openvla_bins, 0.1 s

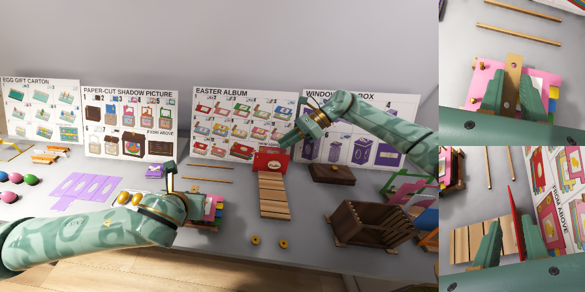R 226 -9 594, -72 56 42, 12 -49 86, 27. L -80 142 475, 10 11 99, 99 8 -11, 21. Base. Head -22 39. Camera 508, 0 -78 -63

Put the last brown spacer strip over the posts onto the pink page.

128 128 128 128 128 128 62 119 129 129 129 128 128 0 128 128 128 128 128
